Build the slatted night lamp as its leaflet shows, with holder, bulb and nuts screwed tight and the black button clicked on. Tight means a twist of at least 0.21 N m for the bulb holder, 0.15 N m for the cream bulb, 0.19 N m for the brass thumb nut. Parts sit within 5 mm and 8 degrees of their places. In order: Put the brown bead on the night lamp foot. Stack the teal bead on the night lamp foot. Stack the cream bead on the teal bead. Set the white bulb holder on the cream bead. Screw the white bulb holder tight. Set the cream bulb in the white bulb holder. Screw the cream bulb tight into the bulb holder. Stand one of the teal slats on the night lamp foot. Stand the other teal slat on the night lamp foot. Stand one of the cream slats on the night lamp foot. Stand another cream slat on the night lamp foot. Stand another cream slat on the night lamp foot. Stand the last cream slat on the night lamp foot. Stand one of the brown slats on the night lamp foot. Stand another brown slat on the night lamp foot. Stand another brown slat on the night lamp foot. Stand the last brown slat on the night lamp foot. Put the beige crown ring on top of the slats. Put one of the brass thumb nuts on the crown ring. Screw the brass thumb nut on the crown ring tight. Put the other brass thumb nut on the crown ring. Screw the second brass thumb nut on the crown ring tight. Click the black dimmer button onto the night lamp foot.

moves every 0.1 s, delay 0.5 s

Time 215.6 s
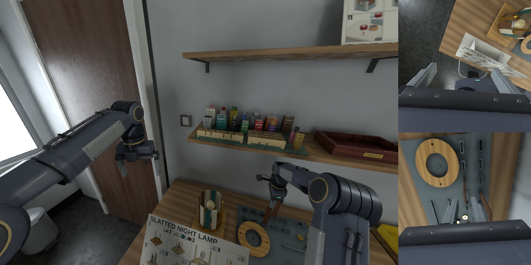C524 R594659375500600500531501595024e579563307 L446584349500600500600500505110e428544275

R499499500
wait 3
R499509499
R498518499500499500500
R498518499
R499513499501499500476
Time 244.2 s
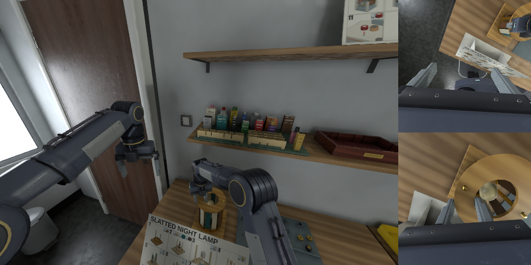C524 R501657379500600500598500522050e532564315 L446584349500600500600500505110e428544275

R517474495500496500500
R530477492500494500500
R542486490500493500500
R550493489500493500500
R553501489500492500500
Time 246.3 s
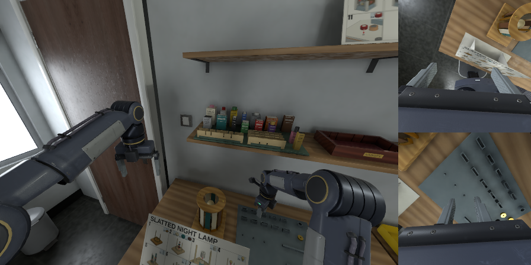C524 R584665366500600500577500563037e575559304 L446584349500600500600500505110e428544275

R549520492500492500500
R549523492500492500500
R546526493501492500500
R540529494501493499500
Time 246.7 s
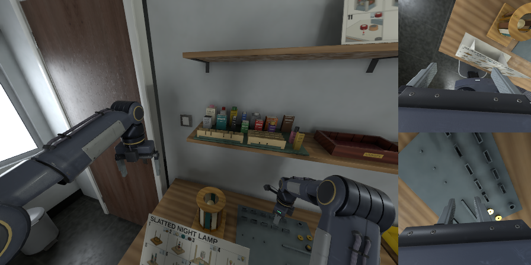C524 R605674363500600500570500572037e586565305 L446584349500600500600500505110e428544275

R534530495500493499500
R522528496500495500500
R510525497501497500500
R503515499
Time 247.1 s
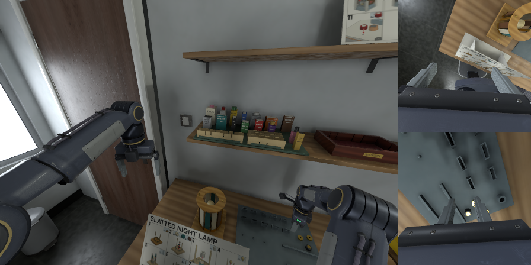C524 R625684360499600500561501579037e596576306 L446584349500600500600500505110e428544275

R500504499
hold
hold
hold
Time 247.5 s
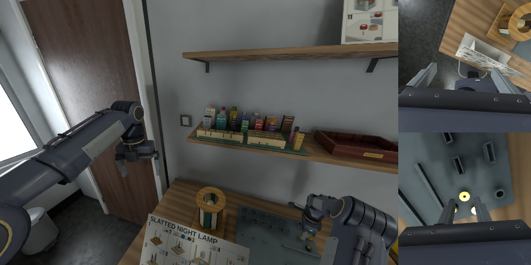C524 R636697358499600500555501584037e603587308 L446584349500600500600500505110e427544275

hold
R498499500
R497498500
hold
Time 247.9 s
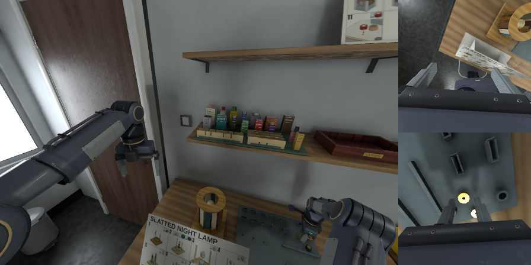C524 R636698358500600500554500584037e604588308 L446584349500600500600500505110e427544275

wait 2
R499509499
R498517499500500500478
R498514499
R499505499
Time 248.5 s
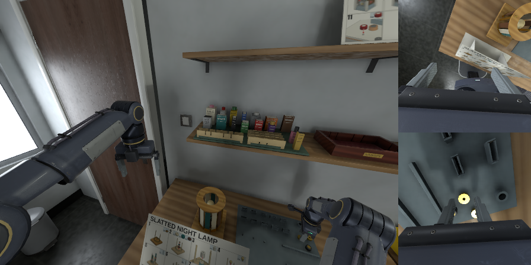C524 R636698358500600500554500584037e603587308 L446584349500600500600500505110e428544275

hold
hold
hold
hold
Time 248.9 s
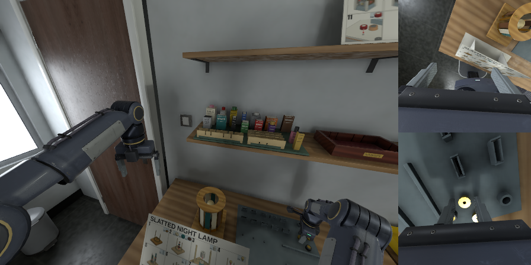C524 R635703358499600500554500584032e604591310 L446584349500600500600500505110e427544275

R500499499500500500490
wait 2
R499499500
R499497500
R497486500500498499500
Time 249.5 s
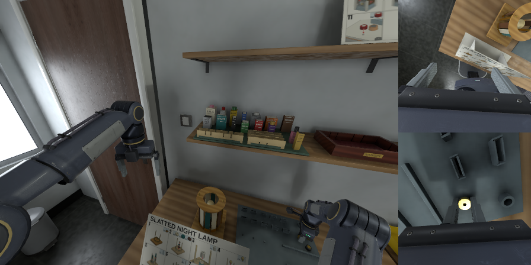C524 R635703358500600500554500584023e604591310 L446584349500600500600500505110e428544275

R493473499500496499500
R482465500500493500500
R470465501500490500500
R460468502500488500500
R454472502500487500500
R451475502499487500500
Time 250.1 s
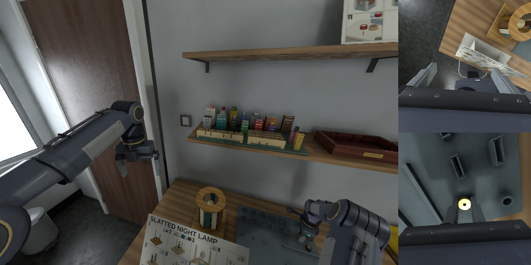C524 R635700358500600500553500585023e602587309 L446584349500600500600500505110e427544275

R451478503499487501500
R450479504500487501500
R449479503500487500500
R448478503500487500500
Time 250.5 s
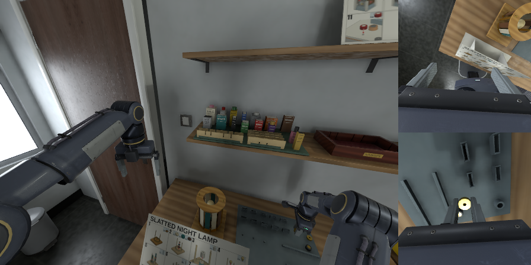C524 R621686359500600501540499592023e595573305 L446584349500600500600500505110e428544275

R450478503500487500500
R450478504500487500500
R451478504500488500500e480489500
R450478504500488501500
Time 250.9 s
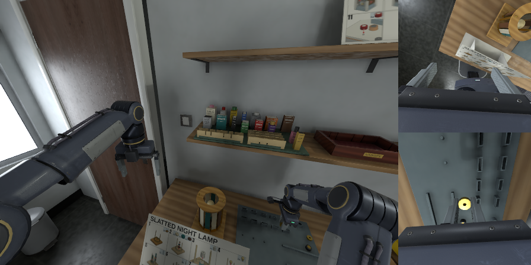C524 R598676361500600500519500598023e587565303 L446584349500600500600500505110e428544275

R451477505500487501500
R452477506500487500500
R451476509500487500500
R452476510500487500500
